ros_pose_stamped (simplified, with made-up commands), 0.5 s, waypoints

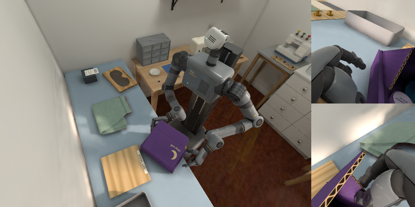R 525 -3 87, 77 31 -56, 37 -93 0, 0, tips 17 37 124, 24 53 126, 6 45 65, -13 42 58. L 480 264 49, 48 -63 -60, -79 -61 1, 60, tips 16 6 124, 28 -97 125, 6 -44 75, -13 -40 66. Base. Camera 905 352 1046, -45 -43 -78, -74 67 6
right_pose: {position: {x: 0.5253, y: -0.0035, z: 0.0869}, orientation: {x: -0.867, y: -0.168, z: -0.461, w: 0.090}}
right_gripper: {position: 0.0000}
right_thumb: {thumb_x: 0.0169, thumb_y: 0.0373, thumb_z: 0.1236}
right_index: {index_x: 0.0240, index_y: 0.0534, index_z: 0.1256}
right_middle: {middle_x: 0.0056, middle_y: 0.0451, middle_z: 0.0649}
right_ring: {ring_x: -0.0135, ring_y: 0.0421, ring_z: 0.0576}
left_pose: {position: {x: 0.4802, y: 0.2636, z: 0.0494}, orientation: {x: 0.805, y: -0.394, z: 0.398, w: 0.198}}
left_gripper: {position: 0.0596}
left_thumb: {thumb_x: 0.0161, thumb_y: 0.0056, thumb_z: 0.1238}
left_index: {index_x: 0.0282, index_y: -0.0971, index_z: 0.1249}
left_middle: {middle_x: 0.0056, middle_y: -0.0439, middle_z: 0.0754}
left_ring: {ring_x: -0.0131, ring_y: -0.0404, ring_z: 0.0665}
base: {forward: 0.0000, left: 0.0000, turn_left: 0.000}

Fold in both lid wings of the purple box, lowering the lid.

right_pose: {position: {x: 0.5252, y: -0.0036, z: 0.0860}, orientation: {x: -0.867, y: -0.162, z: -0.462, w: 0.090}}
right_thumb: {thumb_x: 0.0175, thumb_y: 0.0450, thumb_z: 0.1211}
right_index: {index_x: 0.0230, index_y: 0.0460, index_z: 0.1230}
right_ring: {ring_x: -0.0136, ring_y: 0.0420, ring_z: 0.0577}
left_pose: {position: {x: 0.5099, y: 0.2589, z: 0.0476}, orientation: {x: 0.789, y: -0.423, z: 0.391, w: 0.211}}
left_gripper: {position: 0.0585}
left_thumb: {thumb_x: 0.0164, thumb_y: 0.0053, thumb_z: 0.1239}
left_index: {index_x: 0.0282, index_y: -0.0971, index_z: 0.1244}
left_middle: {middle_x: 0.0056, middle_y: -0.0439, middle_z: 0.0755}
left_ring: {ring_x: -0.0133, ring_y: -0.0403, ring_z: 0.0659}
